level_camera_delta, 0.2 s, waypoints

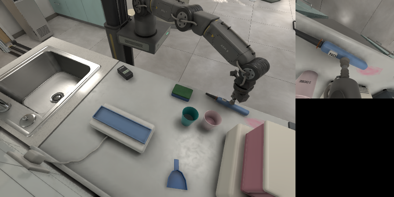R 404 549 356, 7 99 -9, 97 -5 23, 0. Base. Camera 582, 0 82 57, 100 0 0

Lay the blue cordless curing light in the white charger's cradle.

R501509500499500499500 B500500500
